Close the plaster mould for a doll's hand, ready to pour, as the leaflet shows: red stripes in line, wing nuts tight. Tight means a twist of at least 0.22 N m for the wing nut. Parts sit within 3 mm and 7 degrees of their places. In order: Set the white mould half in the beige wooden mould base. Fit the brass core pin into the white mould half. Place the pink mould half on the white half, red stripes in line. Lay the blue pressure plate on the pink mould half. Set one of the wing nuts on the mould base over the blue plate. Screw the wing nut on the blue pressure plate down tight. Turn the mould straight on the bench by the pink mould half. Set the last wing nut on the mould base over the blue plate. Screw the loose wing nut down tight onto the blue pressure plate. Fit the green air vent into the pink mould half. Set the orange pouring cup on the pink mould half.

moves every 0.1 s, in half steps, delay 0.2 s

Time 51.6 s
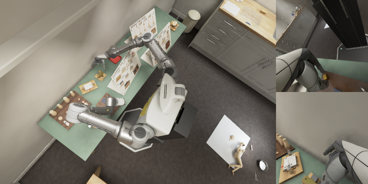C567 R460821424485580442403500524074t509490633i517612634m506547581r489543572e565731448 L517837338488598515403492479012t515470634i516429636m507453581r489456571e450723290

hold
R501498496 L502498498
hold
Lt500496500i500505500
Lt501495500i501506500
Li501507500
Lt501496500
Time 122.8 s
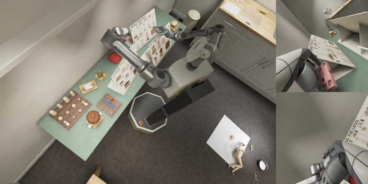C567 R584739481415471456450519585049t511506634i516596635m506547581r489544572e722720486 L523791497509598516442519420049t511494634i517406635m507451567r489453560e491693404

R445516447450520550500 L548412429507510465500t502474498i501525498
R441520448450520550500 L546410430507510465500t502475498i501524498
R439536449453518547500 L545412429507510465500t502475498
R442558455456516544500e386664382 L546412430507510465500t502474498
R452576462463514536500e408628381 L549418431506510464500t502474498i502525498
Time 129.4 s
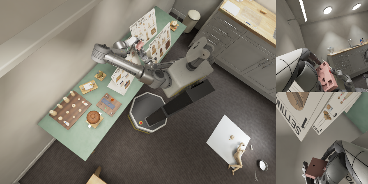C567 R556776466457411518447540575032t513518634i516584635m507548567r489546560e673798448 L553772465565572522455561434063t510503634i516395635m507452577r489455569e477697379

Rt501529493 L468462487m500500501
Rt501528494 L467456486
Rt501528494 L473462486
Rt501528493 L484474493
Rt501529493 L493488498
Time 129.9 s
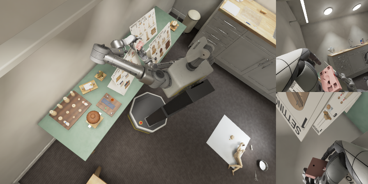C567 R556776466457411518447540575032t513518634i516584635m507548567r489546560e673798448 L546765463565572523455561434062t510503634i516395635m507453580r489457571e477691374

Rt501529493
Rt501528493
Rt501528493
Rt501528494
Rt501528494 Le491528486
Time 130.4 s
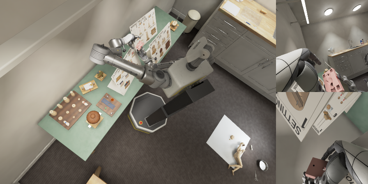C567 R556776466457411518447541575032t513518634i516584635m507548567r489546560e673798448 L544762462565572522455561434062t510503634i516395635m507453580r489457571e477688372

Rt501528494 Le484550472
Rt501529494 Le485558473
Rt500529494 Le487556472
Rt500529493 L503498497502500499500e489556475
Rt500529493 Le492554478
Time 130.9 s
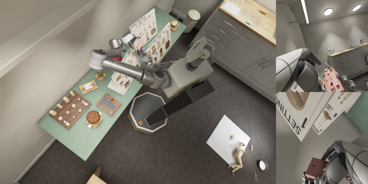C567 R556776466457411518447541575032t513518634i516583635m507548567r489546560e673798448 L544762462565573522455561434062t510503634i516395635m507453580r489457571e474695367

Rt500529493 Le497538490
Rt500529493 L503500500
Rt500529493
Rt500529493
Rt500529493
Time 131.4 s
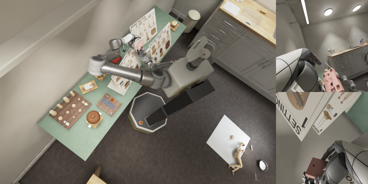C567 R556776466457411518447540575032t513518634i516584635m507548567r489546560e673797448 L544761462565572523455561435062t510503634i516395635m507453580r489457571e473705362

Rt500529493
R503498500t500529493 L503500497
R503500500t500529493e495488497 Le501496507
Rt500529493e493478495 Le501492510
Rt500529493e492470494 Le502488512
Rt500529493e491468492 Le502490512
Rt500529493e489466493 Le502488512
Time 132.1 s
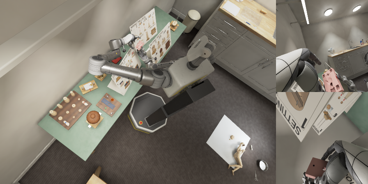C567 R556776466457411518447540575032t513518634i516584635m507548567r489546560e673795447 L544762462566572523455561435062t510503634i516395635m507453580r489457571e473704362

R502498499t500529493e489468493 Le502490509
R502496499t500529493e491474495 L503498497e502492509
Rt500529493e493482495 L503496500
Rt500529493
Rt500529493
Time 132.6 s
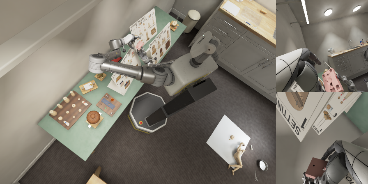C567 R556776466457411518447540575032t513518634i516584635m507548567r489546560e671787445 L544762462566572523455561435062t510503634i516395635m507453580r489457571e473702364

Rt500529493
Rt500529493
Rt500529493
Rt500529493
Rt500529493e504512468
Rt500529493e509530427
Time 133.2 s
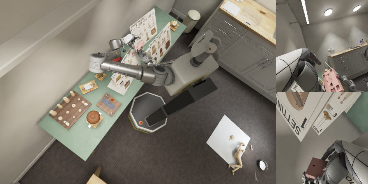C567 R556776466457411518447541575032t513518634i516584635m507548567r489546560e671786445 L544762462566572523455561435062t510503634i516395635m507453580r489457571e473701364

Rt500529493e508536400
Rt500529493e502534394
Rt500528493e492526394
R504500499t499528493e484520396
Rt499528493e478512401
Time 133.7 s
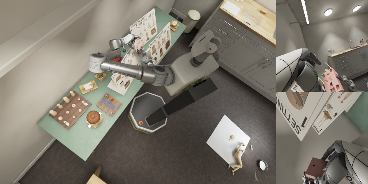C567 R555775466458411518447540575032t513518634i516584635m507548567r489546560e673792427 L544762462566572523455561435062t510503634i516395635m507453580r489457571e473701364

R504496499t499529493e472506411 L502498499
R504480499t499529494e477502436 L492498496496490498500
R503456500t499529494 L475496495489476496500
R504424505502500493500t499529493 L456494495482460491500
R505402512507498486500t499529493e484496443 L444494492478450490500
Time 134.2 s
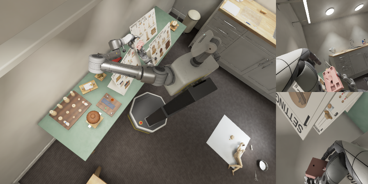C567 R556774466457411518447540575032t513518634i516584635m507548567r489546560e668795404 L543762462566572523457561433062t510503634i516395635m507453580r489457571e473701363

R507414520514494476500t499529493e482496450 L441496489477448488500
R509442529517492467500t499529493 L445498491478450490500
R510464536521492459500t499529493 L445500494478450490500e528626403
R509474542522492455500t499529493 L438500494475444489500e544644409
R510482544526490453500t499529493e507504552 L428502492474438488500
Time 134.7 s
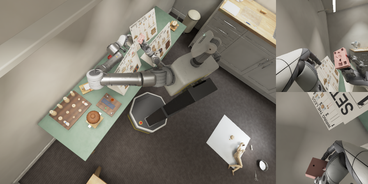C567 R555755471440420507452543577032t513518634i516583635m507548567r489546560e666794393 L528761461560572536498547412062t510503634i516395635m507453580r489457571e473711342

R509486545526490450500t499529493e522504583 L424502490474434488500
R509488548526490450500t499529493e526500596 L425504492474434488500
R507488546524490451500t499529493e523494603 L428504495473434486500
R505488543524490451500t499529493e537486625 L431506495473436486500
R505488543526490450500t499529493e543474642 L431508495473438489500
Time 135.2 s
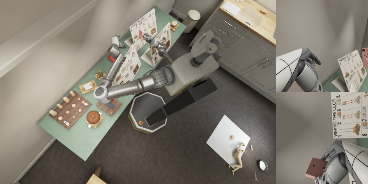C567 R556753481412454485464543583032t513518634i516583635m507548567r489546560e668795407 L508762459546575547550522416062t510503634i516395635m507453580r489457571e484740327

R505488543526490450500t499529493e530464636 L439508496475446492500
R503488541527490451500t499529493e516456625 L455504496482458494500
R502488540527488451500t499529493e510446624 L472502497489472496500
R501486538526488450500t499529493e508434629 L487500497493486498500
R501486541526490450500t499529493
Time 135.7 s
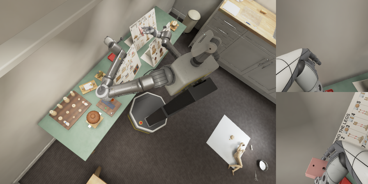C567 R555753492404501472474537589032t513518634i516583635m507548567r489546560e676788439 L492764458531581549584501445062t510503634i516395635m507453580r489457571e486746332

R501488541526490450500t499529493
R499490540526490450500t499529493
R498494538526490450500t499529493
R498500538526488450500t499529493
R498512538526488450500t499529493
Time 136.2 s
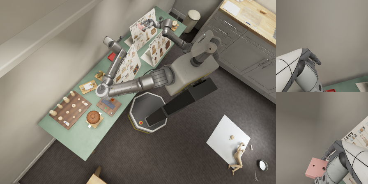C567 R555753503418549469480526595032t513518634i516583635m507548567r489546560e676769469 L491765458530582549585499448062t510503634i516395635m507453580r489457571e486746334

R497528534522490455500t499529493
R499548524516494466500t499529493e479464525
R502558514510496478500t499529493e490490506
R502556506t499529493e499510493
R503542500t499529493
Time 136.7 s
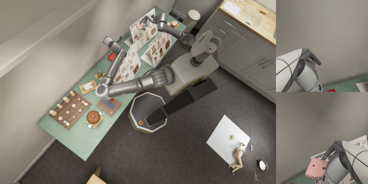C567 R555762512446580476479515597032t513518634i516583635m507548567r489546560e670753483 L491765458530582549585499448062t510503634i516395635m507453580r489457571e486746334

R503520497t498529493
Rt498529493
Rt498529493
Rt498529493
Rt498529493 B500501500
